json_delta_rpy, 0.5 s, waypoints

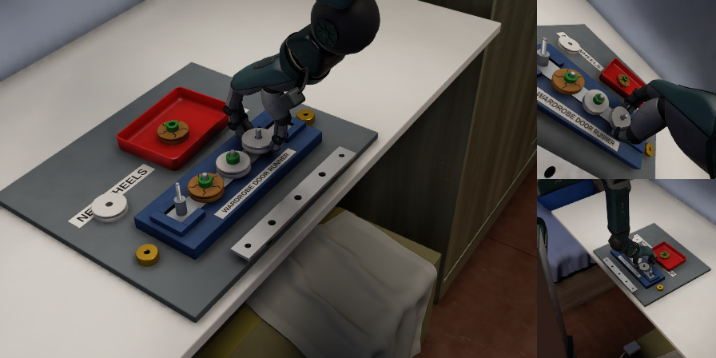R 266 -448 56, 1 -3 -100, 39 -92 3, 39, tips 16 21 124, 24 76 125, 7 75 125. Base. Camera 600 249 639, -34 -68 -65, -88 47 -3

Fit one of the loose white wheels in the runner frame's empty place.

{"arm": {"position": {"x": -0.3, "y": 0.1, "z": -2.7}, "rotation": {"roll": -0.1, "pitch": 0.0, "yaw": 0.0}, "grip": 0.25, "thumb": {"thumb_x": 0.0, "thumb_y": 2.0, "thumb_z": 0.0}, "index": {"index_x": 0.0, "index_y": -1.0, "index_z": 0.0}, "middle": {"middle_x": 0.0, "middle_y": -1.0, "middle_z": 0.0}}}
